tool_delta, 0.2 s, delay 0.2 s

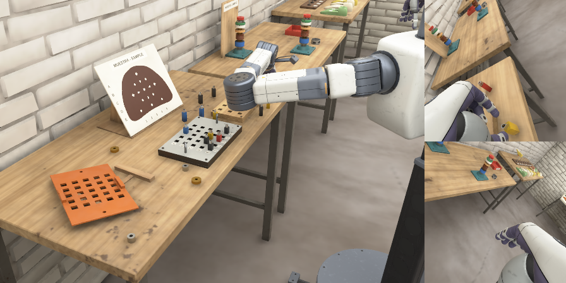R 771 398 1666, 0 100 0, 2 0 100, 96, tips 15 -12 123, 21 106 124, 4 106 125, -13 107 122, -28 104 102. L 231 655 1569, 0 100 0, -19 0 -98, 14, tips 15 -26 125, 15 -67 126, 7 -43 73, -10 -40 66, -22 -40 59. Base. Camera 726, 0 49 87, 100 0 0

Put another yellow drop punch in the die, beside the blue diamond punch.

R500500500 L500500508500500501499t500499500i500499500m500500500r500500500l500500500 B500500500
